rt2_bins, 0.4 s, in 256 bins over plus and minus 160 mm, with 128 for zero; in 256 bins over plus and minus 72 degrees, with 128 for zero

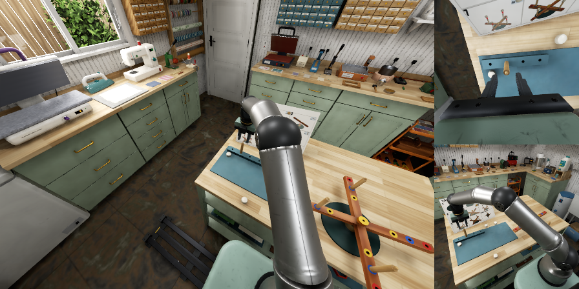R 585 352 149, 0 0 -100, -3 -100 0, 40. Base. Camera 2 190 728, 59 34 -73, 50 -87 0

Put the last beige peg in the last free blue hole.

0 128 127 121 128 128 128 162 128 128 128
